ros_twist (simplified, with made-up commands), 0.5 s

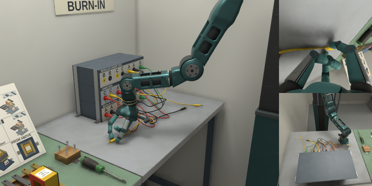R 438 274 862, 11 55 -83, 16 81 56, 30, tips 0 30 106, 17 10 153, -17 10 152. Base. Camera -256 1079 1441, 55 -77 -34, -82 -58 -1

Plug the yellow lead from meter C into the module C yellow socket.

twist: {linear: {x: 0.000, y: 0.001, z: -0.003}, angular: {x: 0.00, y: 0.00, z: 0.00}}
gripper: {position: 0.022}
thumb: {thumb_x: 0.000, thumb_y: 0.000, thumb_z: 0.000}
index: {index_x: -0.018, index_y: -0.010, index_z: -0.007}
middle: {middle_x: 0.018, middle_y: -0.009, middle_z: -0.006}
cmd_vel: {linear: {x: 0.000, y: 0.000}, angular: {z: 0.000}}
